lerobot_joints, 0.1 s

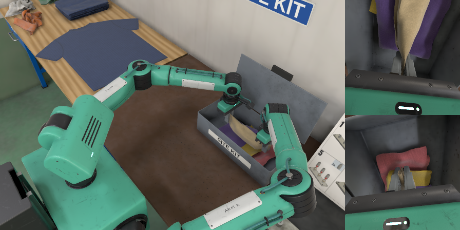R joints 104 20 -115 69 -72 75 -44, 732 -138 65, 4 -1 -100, -100 3 -4, 8. L joints 94 16 -95 65 92 -86 -41, 734 73 69, 5 0 -100, -100 1 -5, 7. Torso joints 510. Base. Camera -7 -480 1012, 43 55 -71, 78 -63 -2
{"right_j1.pos": 104.3, "right_j2.pos": 20.4, "right_j3.pos": -115.2, "right_j4.pos": 69.2, "right_j5.pos": -72.1, "right_j6.pos": 74.9, "right_j7.pos": -44.4, "right_grip.pos": 7, "left_j1.pos": 93.6, "left_j2.pos": 15.7, "left_j3.pos": -94.8, "left_j4.pos": 65.2, "left_j5.pos": 92.0, "left_j6.pos": -85.8, "left_j7.pos": -41.1, "left_grip.pos": 6, "t1.pos": 509.9, "forward.pos": 0.0, "left.pos": 0.0, "turn_left.pos": 0.0}

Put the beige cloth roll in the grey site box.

{"right_j1.pos": 103.9, "right_j2.pos": 20.4, "right_j3.pos": -115.1, "right_j4.pos": 69.1, "right_j5.pos": -72.0, "right_j6.pos": 74.8, "right_j7.pos": -44.6, "right_grip.pos": 5, "left_j1.pos": 93.1, "left_j2.pos": 15.9, "left_j3.pos": -94.7, "left_j4.pos": 65.3, "left_j5.pos": 92.1, "left_j6.pos": -85.8, "left_j7.pos": -41.2, "left_grip.pos": 4, "t1.pos": 510.1, "forward.pos": -0.1, "left.pos": 0.0, "turn_left.pos": 0.0}
